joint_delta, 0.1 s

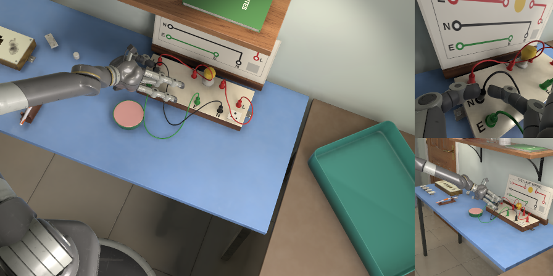R joints -47 91 -66 101 121 8 53, 734 -211 77, 54 -69 -48, -76 -65 9, 11, tips 0 -18 158, 30 125 157, 0 16 160, -30 125 157. Torso joints 764. Base. Camera -126 -244 1410, 42 -9 -90, 1 -99 11

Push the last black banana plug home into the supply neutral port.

R503499501496499497501491t500504500i500500500m500496500r500500500 B500500500
